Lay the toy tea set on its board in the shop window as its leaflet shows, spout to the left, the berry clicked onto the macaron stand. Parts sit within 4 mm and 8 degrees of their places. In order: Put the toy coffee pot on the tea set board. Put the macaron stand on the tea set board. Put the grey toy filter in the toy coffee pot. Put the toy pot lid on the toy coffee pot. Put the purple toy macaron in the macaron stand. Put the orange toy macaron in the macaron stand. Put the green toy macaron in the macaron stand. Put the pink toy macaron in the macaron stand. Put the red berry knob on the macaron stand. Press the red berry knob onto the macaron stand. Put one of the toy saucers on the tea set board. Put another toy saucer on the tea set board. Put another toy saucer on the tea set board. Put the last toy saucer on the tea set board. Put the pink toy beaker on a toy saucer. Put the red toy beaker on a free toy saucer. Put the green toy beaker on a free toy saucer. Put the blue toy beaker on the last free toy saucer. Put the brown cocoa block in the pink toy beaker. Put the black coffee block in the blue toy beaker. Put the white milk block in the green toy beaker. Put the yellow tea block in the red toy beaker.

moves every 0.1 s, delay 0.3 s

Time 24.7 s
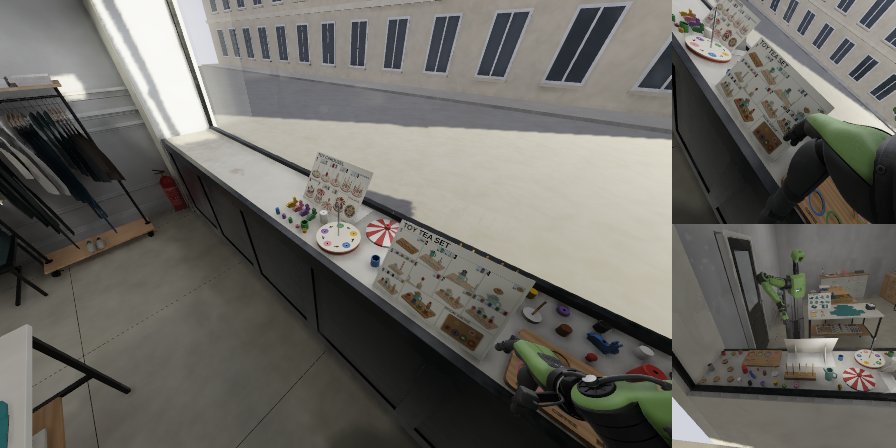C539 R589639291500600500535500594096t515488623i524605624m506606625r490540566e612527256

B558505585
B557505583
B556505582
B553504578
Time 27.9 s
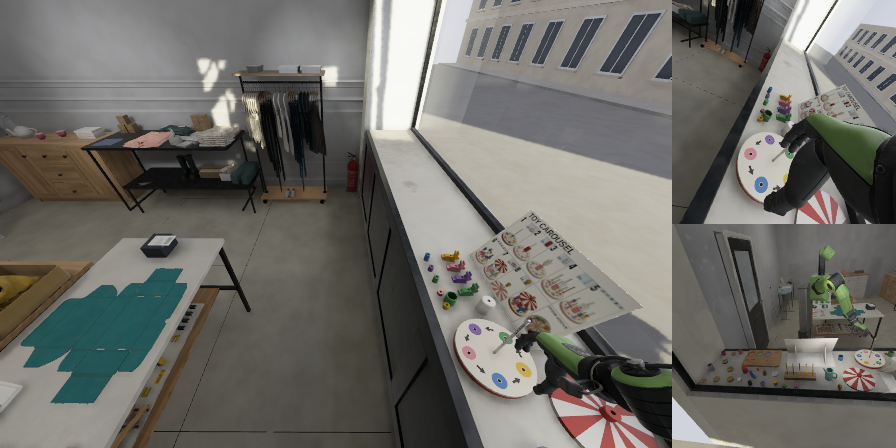C539 R609643296496600499526502597071t515504624i524589625m506590625r490540566e618533235

R546497485503493502500r499500500
R545496480503493502500t500499500
R543496475504493502500
R541495471505493502500
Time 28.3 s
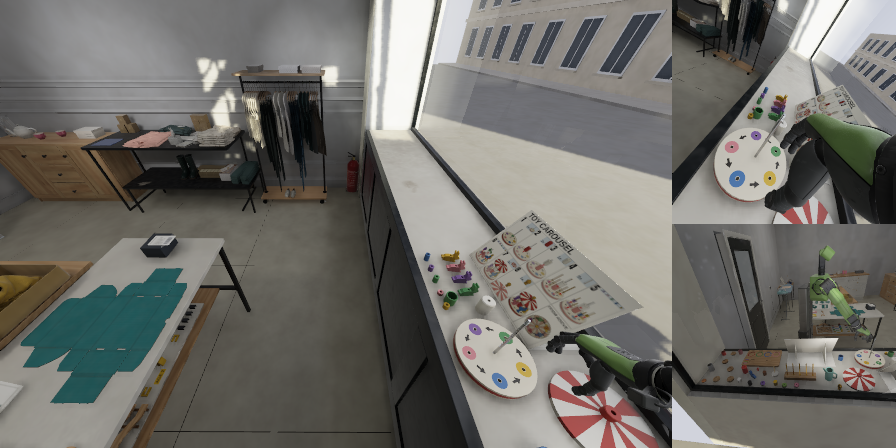C539 R628642294492600502516499599067t515506624i524588625m506588625r491540566e622539223

R538495466504492501500
R535496462504492500500
R532495458503491499500
R530493456501490499500
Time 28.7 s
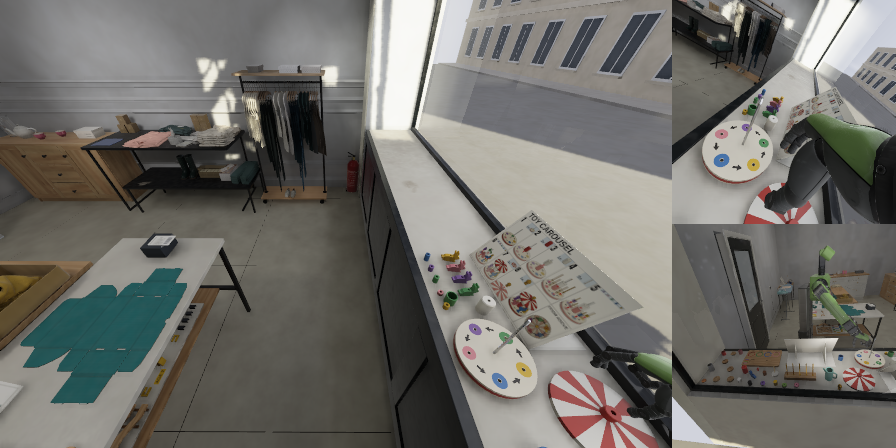C539 R646641284489599507506494600068t515506624i524588625m506588625r490540566e623547212

R527490455499488498500
R524487455499488497500
R522482455498487497500
R519479455497486497500
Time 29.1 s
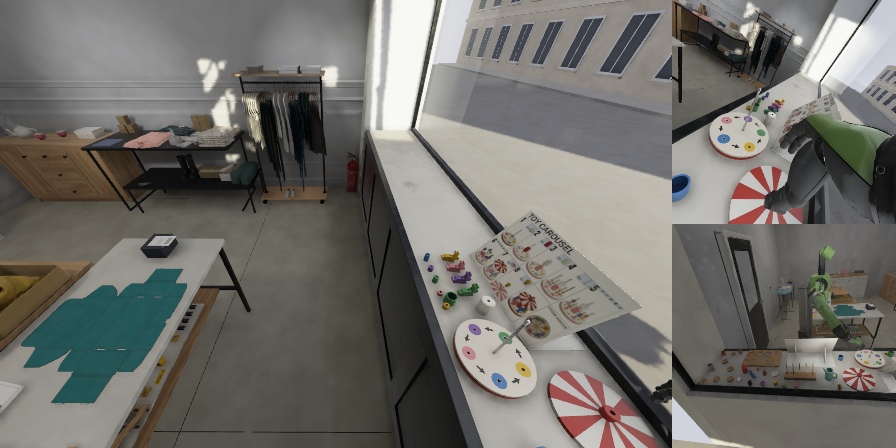C539 R660639268488599510493489599068t515505624i524588625m506588625r490540566e622553205

R516475456496485496500
R512473459497486497500
R508473466497488498500
R505476473497490498500
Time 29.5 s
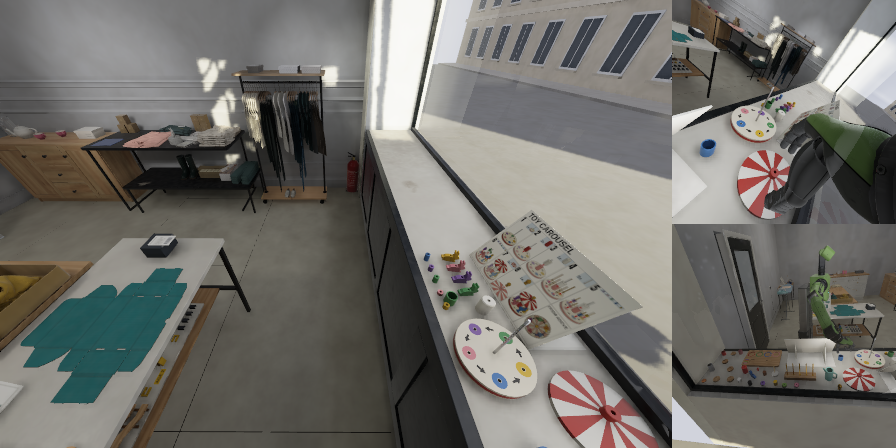C539 R671631246491599506472492596068t515505624i524588625m506588625r490540566e622555205

R502482481498492499500
R500487488499494500500
R500493494499497500500
R500497498
